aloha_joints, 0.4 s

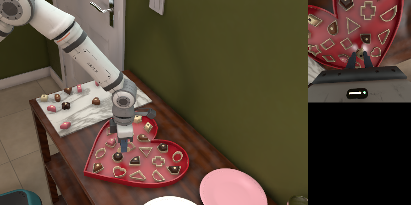R joints 26 40 101 0 39 -11, 555 -237 851, 0 0 -100, -26 -97 0, 23. Torso joints 482. Base. Camera 270 -938 1657, 38 68 -63, 90 -43 8
[0.447, 0.691, 1.765, 0.006, 0.683, -0.188, 0.21, 0.482, 0.000, 0.000, 0.000]

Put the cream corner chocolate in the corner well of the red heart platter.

[0.559, 0.815, 1.562, -0.004, 0.753, 0.019, 0.19, 0.482, 0.000, 0.000, 0.000]
